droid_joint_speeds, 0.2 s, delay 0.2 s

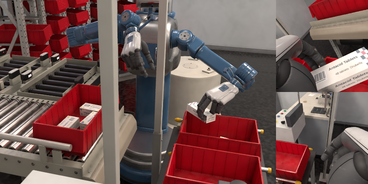R joints 100 14 -73 83 -114 75 -92, 827 174 419, 6 51 -86, 99 -12 -1, 51, tips 21 16 176, 21 116 178, 9 62 105, -14 57 94, -30 55 85. L joints 44 57 -16 88 94 -83 -27, 750 465 182, 1 -24 -97, -71 68 -18, 56, tips 22 -26 176, 34 -103 178, 9 -104 178, -15 -61 79, -31 -59 72. Torso joints 272. Camera 2142 467 926, -88 -23 -42, -26 97 1

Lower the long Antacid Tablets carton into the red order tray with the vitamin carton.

[0.00, 0.00, 0.00, 0.00, 0.00, 0.00, 0.00, 0.62, 0.000, 0.000, 0.000, 0.000, 0.000, 0.000, 0.000, 0.000, 0.000, 0.000, 0.000, 0.000, 0.000, 0.000, 0.000, -0.02, -0.01, 0.01, -0.02, 0.03, 0.00, -0.04, 0.70, 0.000, 0.000, 0.000, 0.000, 0.000, 0.000, 0.000, 0.000, 0.000, 0.000, 0.000, 0.000, 0.000, 0.000, 0.000, 0.000]
